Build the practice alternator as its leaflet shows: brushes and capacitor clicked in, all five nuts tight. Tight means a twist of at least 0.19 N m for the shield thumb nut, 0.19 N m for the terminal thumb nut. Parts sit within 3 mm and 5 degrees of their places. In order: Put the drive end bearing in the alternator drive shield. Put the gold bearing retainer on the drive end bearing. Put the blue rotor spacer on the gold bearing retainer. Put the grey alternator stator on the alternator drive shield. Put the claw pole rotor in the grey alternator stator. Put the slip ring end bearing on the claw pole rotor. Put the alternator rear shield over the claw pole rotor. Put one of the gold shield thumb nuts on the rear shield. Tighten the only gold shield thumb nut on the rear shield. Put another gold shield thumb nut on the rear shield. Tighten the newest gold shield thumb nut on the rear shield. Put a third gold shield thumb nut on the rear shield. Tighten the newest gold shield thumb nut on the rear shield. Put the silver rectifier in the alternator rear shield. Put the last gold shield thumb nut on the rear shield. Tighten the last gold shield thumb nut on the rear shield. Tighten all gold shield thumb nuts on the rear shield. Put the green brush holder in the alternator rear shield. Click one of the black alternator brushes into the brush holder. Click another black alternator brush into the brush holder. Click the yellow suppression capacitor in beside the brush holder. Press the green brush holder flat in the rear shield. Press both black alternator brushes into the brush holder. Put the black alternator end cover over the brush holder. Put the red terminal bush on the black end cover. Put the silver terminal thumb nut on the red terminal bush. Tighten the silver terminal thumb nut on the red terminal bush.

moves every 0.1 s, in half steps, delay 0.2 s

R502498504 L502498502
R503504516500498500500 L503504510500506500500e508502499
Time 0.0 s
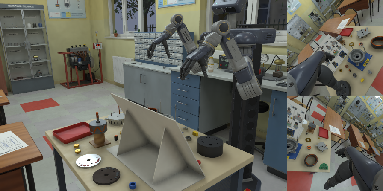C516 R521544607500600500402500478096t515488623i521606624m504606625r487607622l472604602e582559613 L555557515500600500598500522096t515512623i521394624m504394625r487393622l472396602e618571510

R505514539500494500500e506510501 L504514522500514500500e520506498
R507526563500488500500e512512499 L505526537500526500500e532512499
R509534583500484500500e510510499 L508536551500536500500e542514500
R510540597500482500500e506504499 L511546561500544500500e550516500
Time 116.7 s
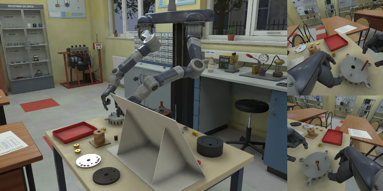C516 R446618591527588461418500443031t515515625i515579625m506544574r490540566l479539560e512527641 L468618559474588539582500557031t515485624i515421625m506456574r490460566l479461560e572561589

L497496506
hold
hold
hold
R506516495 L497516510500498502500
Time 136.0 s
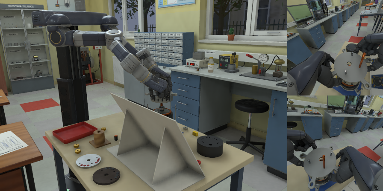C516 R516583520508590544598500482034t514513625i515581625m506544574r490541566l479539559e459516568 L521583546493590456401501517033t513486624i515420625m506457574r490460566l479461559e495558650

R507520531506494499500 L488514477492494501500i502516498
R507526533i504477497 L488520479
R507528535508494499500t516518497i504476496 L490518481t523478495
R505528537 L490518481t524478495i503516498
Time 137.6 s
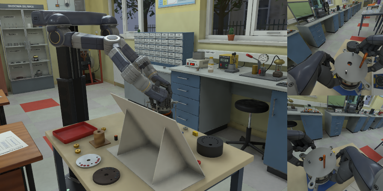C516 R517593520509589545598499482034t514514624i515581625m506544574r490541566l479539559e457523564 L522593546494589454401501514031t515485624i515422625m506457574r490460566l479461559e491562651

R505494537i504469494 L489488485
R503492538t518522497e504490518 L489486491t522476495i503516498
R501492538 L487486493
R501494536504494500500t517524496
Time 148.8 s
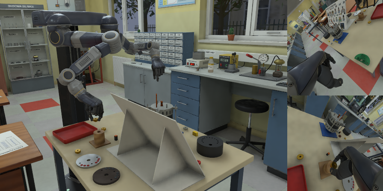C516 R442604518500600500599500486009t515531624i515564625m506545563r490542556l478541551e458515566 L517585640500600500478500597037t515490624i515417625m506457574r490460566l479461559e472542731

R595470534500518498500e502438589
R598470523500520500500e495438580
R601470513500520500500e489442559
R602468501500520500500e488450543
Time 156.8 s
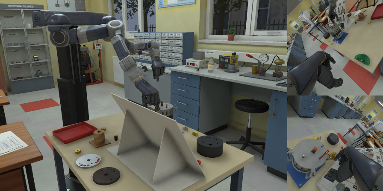C516 R504594517500600500583500444024t515520624i515574626m506544574r490540566l479539560e459504592 L517585640500600500478500597037t515490624i515417625m506457574r490460566l479461559e472542731

R531500535i500503500e497496514
R536500523i500507501
R530502501i500509502
R512502481i500504501
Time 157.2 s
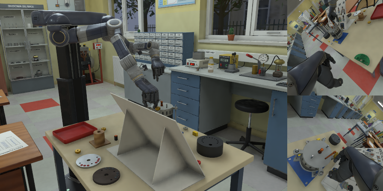C516 R507594525500600500583500444021t515520624i515568624m507544574r490540566l479539560e458503597 L517585641500600500478500597037t515490624i515417625m506457574r490460566l479461559e472542731

R491500469i500500501
R475498466i500498500
R463498461i499498499e504500472
R457500466
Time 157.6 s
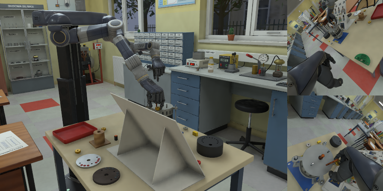C516 R511594522500600500583500444024t515520624i516575626m506544574r490540566l479539560e459504594 L518586640500600500478500597037t515490624i515417625m506457574r490460566l479461559e472542731

R459500490i499488498
R476498518i500490499
R499498534i500499500
R517500538
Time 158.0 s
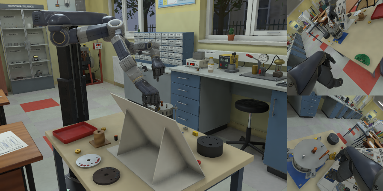C516 R503594517500600500583500444023t515520624i515572625m506544574r490540566l479539560e459503593 L517585640500600500478500598037t515490624i515417625m506457574r490460566l479461559e472542731

R531500535i501503501e497494512
R538502523
R530502501i500508501
R510502481
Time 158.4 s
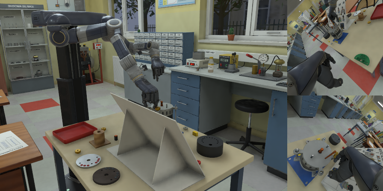C516 R506594524500600500583500444020t515520624i515567624m507544574r490540566l479539560e458502597 L517585641500600500478500597037t515490624i515417625m506457574r490460566l479461559e472542731

R491498469i499500500
R477498466
R463498459e504500474
R455500464i498495499e501494484
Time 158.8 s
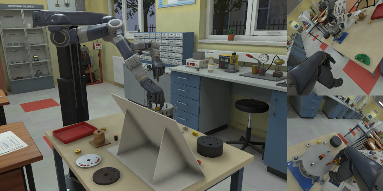C516 R511594522500600501583500445024t515520624i516575626m506544574r490540566l479539560e459504593 L518586641500600500478500597037t515490624i515417625m506457574r490460566l479461559e472542731

R457502490i499489499
R478500518i500493499
R501496534i500499500
R519498538i500501500
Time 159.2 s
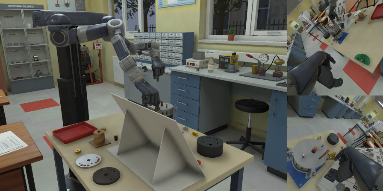C516 R504594517500600500583500444024t515520624i515574625m506544574r490540566l479539560e459503591 L517585640500600500478500597037t515490624i515417625m506457574r490460566l479461559e472542731

R531500535
R538500525i501505501e500496500
R530502501i500509502
R515502487i500503501
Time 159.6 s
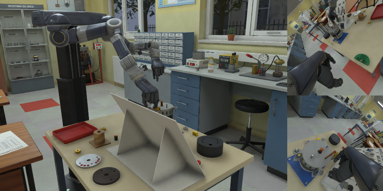C516 R507594525500600500583500444021t515520624i515568624m507544574r490540566l479539560e458502596 L517585641500600500478500597037t515490624i515417625m506457574r490460566l479461559e472542731

hold
Ri500499499
hold
hold
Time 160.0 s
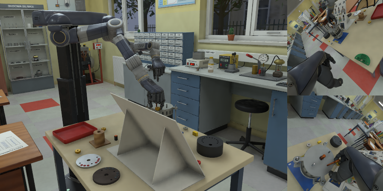C516 R511595523500600500583500444024t515520624i515574626m506544574r490540566l479539560e458502595 L517586640500600500478500597037t515490624i515417625m506457574r490460566l479461559e472542731

hold
R491498483
R483498466
R471498459500502500500
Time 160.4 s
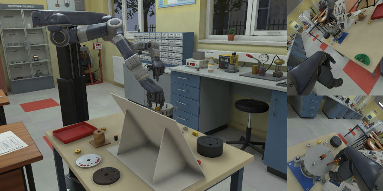C516 R511594524500600500583500444024t515520624i515574625m506544574r490540566l479539560e458502595 L517585641500600500478500597037t515490624i515417625m506457574r490460566l479461559e472542731

R459498458e504500474
R452502474i498494500e501496490
R464502503i499490500e497492510
R488498527
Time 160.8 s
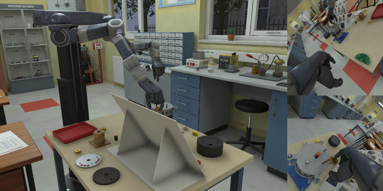C516 R508594518500600500583500444028t515520624i516582626m506544574r490540566l479539560e459503591 L518586641500600500478500597037t515490624i515417625m506457574r490460566l479461559e472542731

R511498537i500499500
R525500536i500501500
R537500533
R535502513i500508501
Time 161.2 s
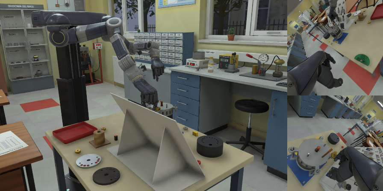C516 R503594520500600499582500443022t515520624i514571625m507544574r490540566l479539560e458501594 L517585640500600500478500597037t515490624i515417625m506457574r490460566l479461559e472542731

R521504490i500508501
R500500472i500502500e504498474
R483498466
R469496463i499499500
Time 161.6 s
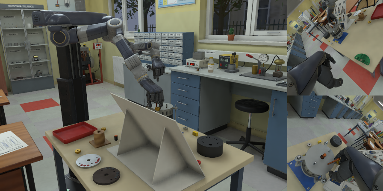C516 R511595523500600500583500444024t515520624i515575626m506544574r490540566l479539560e459502593 L518586641500600500478500597037t515490624i515417625m506457574r490460566l479461559e472542731

R459498462i498497499
R458500480i498491499
R469500507i500489499
R490498525i500497500
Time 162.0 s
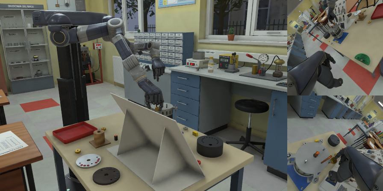C516 R507594517500600500583500444027t515520624i515581626m506544574r490540566l479539560e459502590 L518586641500600500478500597037t515490624i515417625m506457574r490460566l479461559e472542731

R509500537i501500500e496494520
R523500534i500502500
R537500533e499510516
R535502515i500508502e501522508
